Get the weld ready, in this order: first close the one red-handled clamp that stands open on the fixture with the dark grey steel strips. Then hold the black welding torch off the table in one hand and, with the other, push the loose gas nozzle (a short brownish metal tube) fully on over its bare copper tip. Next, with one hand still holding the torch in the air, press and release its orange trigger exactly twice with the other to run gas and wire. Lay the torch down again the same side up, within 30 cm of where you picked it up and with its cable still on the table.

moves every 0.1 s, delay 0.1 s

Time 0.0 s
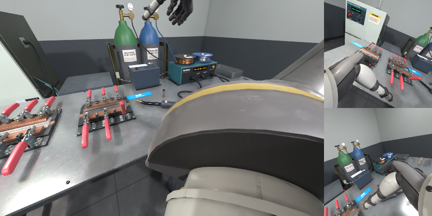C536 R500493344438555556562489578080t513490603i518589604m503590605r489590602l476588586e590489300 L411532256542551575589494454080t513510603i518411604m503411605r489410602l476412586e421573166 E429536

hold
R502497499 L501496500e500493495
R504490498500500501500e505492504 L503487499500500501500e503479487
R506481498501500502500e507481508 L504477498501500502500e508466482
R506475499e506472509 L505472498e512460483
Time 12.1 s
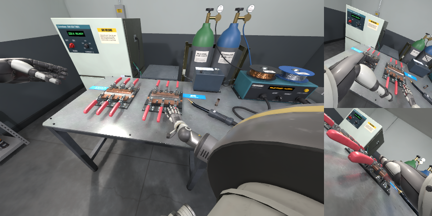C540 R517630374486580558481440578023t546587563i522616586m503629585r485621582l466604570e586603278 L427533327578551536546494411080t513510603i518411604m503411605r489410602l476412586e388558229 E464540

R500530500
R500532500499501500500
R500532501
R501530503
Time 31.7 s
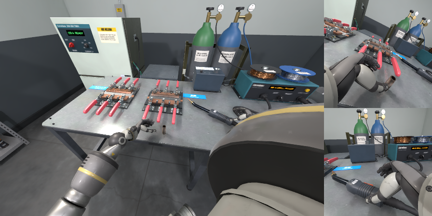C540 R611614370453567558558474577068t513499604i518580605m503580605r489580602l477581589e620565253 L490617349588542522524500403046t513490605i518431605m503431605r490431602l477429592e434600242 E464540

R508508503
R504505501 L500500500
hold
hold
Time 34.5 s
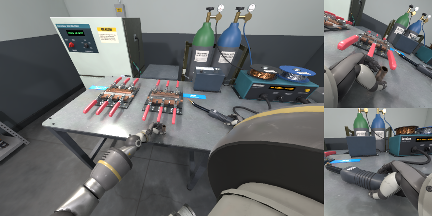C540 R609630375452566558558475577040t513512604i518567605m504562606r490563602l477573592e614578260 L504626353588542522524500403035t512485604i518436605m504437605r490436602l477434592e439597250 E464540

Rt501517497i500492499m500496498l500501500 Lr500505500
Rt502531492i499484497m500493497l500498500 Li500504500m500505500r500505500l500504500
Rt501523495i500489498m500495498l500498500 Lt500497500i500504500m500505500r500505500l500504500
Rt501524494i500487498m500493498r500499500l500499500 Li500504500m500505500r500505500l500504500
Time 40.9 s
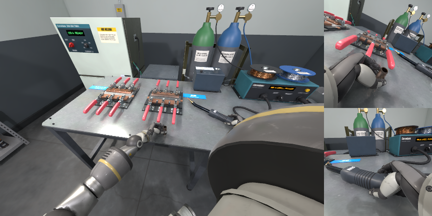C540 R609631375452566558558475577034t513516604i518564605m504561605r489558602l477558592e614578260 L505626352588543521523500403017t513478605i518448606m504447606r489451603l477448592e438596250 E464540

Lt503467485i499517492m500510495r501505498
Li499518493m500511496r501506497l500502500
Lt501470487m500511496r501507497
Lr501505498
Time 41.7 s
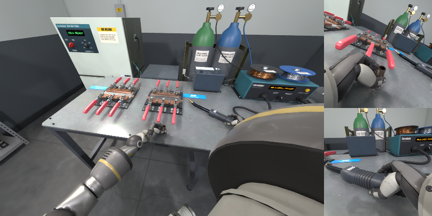C540 R609631375452566558558475577034t513516604i518564605m504561605r489558602l477558592e614578260 L505626352588543521523500403014t515475604i518448605m502448605r490453602l477452592e438596250 E464540

hold
Lt499470486
hold
hold
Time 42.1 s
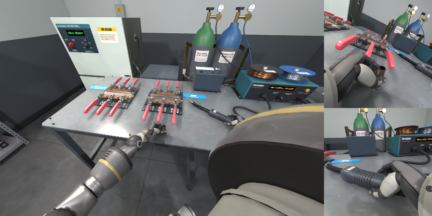C540 R609631375452566558558475577034t513516604i518564605m504561605r489558602l477558592e614578260 L505626352588543521523500403014t515475604i518448605m502448605r490453602l477452592e438596250 E464540

hold
R500497500 L500497499t498470486r500505498
R500494500 L501492499
R499489500 L500484500
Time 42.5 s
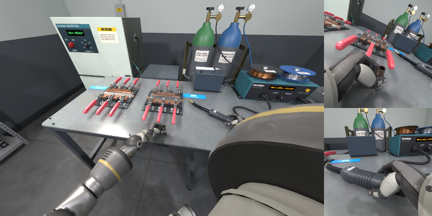C540 R609630374452566558558475577034t513516604i518564605m504561605r489558602l477558592e614577259 L505625352588543521523500403014t514475604i518448605m502448605r489452602l477452592e438596250 E464540

R499484499 L500478500
R497479499502500501500 L498474500t498473489i499516493
R495476499505499502500 L496471500499499499500t498471486i499518492m502511495
R492474498507498502500 L490470501498499497500
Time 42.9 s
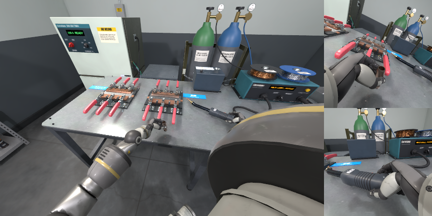C540 R607622374451564559558473577034t511515604i518564605m504561605r489558602l477558592e616574257 L504613352588542522524500403014t514475604i516449605m503448605r489452602l477452592e437596249 E464540

R489475497509498502500 L484472503496498495500
R485477497511497503500 L476474505495496493500t499470487i501517493
R483480497512496503500 L471475506494495491500
R481481497511496504500t507544479i499477493m500486495r501495499 L467476506493495491500
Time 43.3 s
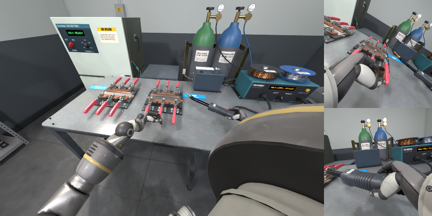C540 R601613374447554565556464575034t510515604i518563605m504561605r489558602l477558592e613579252 L495601354591535524529490405015t512476604i518450605m504448605r489452603l477452592e432593249 E464540

R478484495510495504500 L466477506492495490500
R474488493509493503500 L465477506492495490500i498514494r501506497
R472492492507492503500 L465477507492495490500
R470494491506492503500 L465477507492494490500t502469486
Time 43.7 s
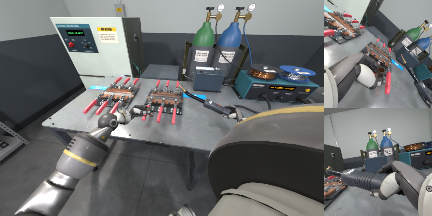C540 R590608371438543565550458576034t510515604i516563605m503561605r489558602l477557592e609584249 L479591358593524527533473410015t511476604i518450605m504448605r489452602l477452592e425589249 E464540

R468495490506491502500 L466477507492494490500
R467496490505491502500t508544479i501476493m501486496l499500500e492509496 L465477506492495491500
R467496491505490503500 L465477507492495491500e491489503
R468495491505490503500t509544479m501487496l501501500 L466477507492494490500
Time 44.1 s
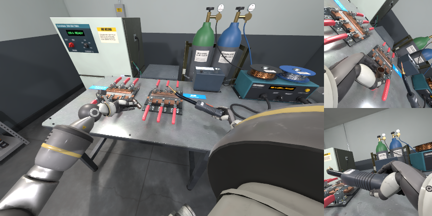C540 R575607367429537559541453578034t511515604i518564605m503561605r489558602l476557592e606587247 L464580361593514533536457417015t512476604i517450605m504448605r489452602l477452592e420584251 E464540

R468496490505490503500 L466477507492494490500
R467496490506490503500 L465476506493495490500
R467496490506490503500l500499500 L466477506493495490500
R468496491505490503500 L467478507492494491500
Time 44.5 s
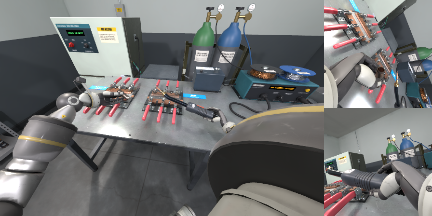C540 R561605362420531551531449580034t511515604i518564605m503561605r490558602l477558592e604590247 L449570364592503540534442426015t512476604i517450605m504448605r489452602l477452592e415577253 E464540

R468496491505490503500 L468478506492494491500
R467496491506489503500 L473481505493496492500
R467496491505489503500 L480485504495497493500
R468496491505489503500t508544479l500501500 L490491503497497495500
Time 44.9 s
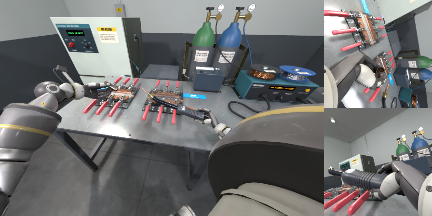C540 R546604358413526541522444580034t512515604i518564605m503560605r490558602l477557592e602592249 L437561367589497546531431435015t512476604i517450605m504448605r489452602l477452592e413570255 E464540

R468495491505490503500 L498496501498498498500t503469487i500515494
R472496492505491503500 L503500501
R476497494504491503500 L505501500
R483498495503493503500 L505502500
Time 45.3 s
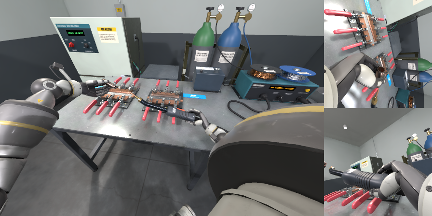C540 R534603354408522532514440579034t512515605i518564605m503560605r490557602l477558592e600595252 L437560368588496547531429437014t513476604i520450605m504448605r489453602l477452592e413570256 E464540

R489497497503495502500 L503501499
R495497498502496502500 L502500499500500499500
hold
L500500500500500500500
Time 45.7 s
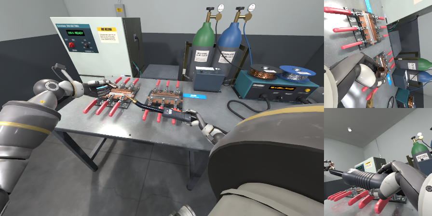C540 R531603353407520530512439578034t512515605i518564605m503560605r490557602l477558592e599596253 L438561368588495547530429437014t513476604i520450605m504448605r489453602l477452592e413570256 E464540

hold
hold
L502500499499501500500
L503501499499503500500
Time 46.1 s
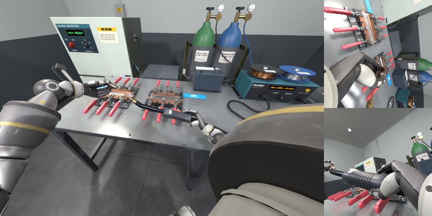C540 R531603353407520530512439578034t512515605i518564605m503560605r490557602l477558592e599596253 L439561368588496547530428437014t513476604i520450605m504448605r489453602l477452592e413570256 E464540

L505503499498505501500
L507505499496506501500
L508506499495507501500
L508507499496507501500
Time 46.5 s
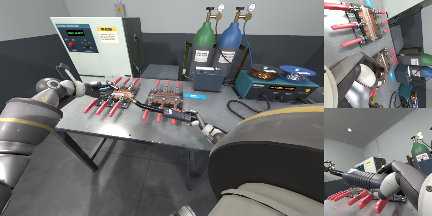C540 R531603353407520530512439578034t512515605i518564605m503560605r490557602l477558592e599596253 L441563367592499539525425439014t513476604i520450605m504448605r489453602l477452592e414568258 E464540

L509506498497506501500
L510506496498504500500t503469486r501505498
L510506495499502500500
L510506495
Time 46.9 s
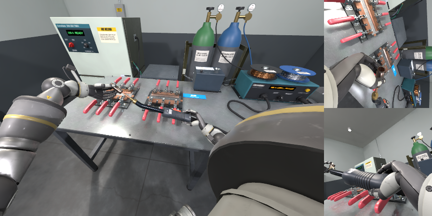C540 R531603353407520530512439578034t512515605i518564605m503560605r490557602l477558592e599596253 L446566366594501533522424439014t514476604i520450605m504448605r490453602l477452592e416568259 E464540

L510505495
L510505495
Rt509544478r500497500l500499500 L510505496
L509505496
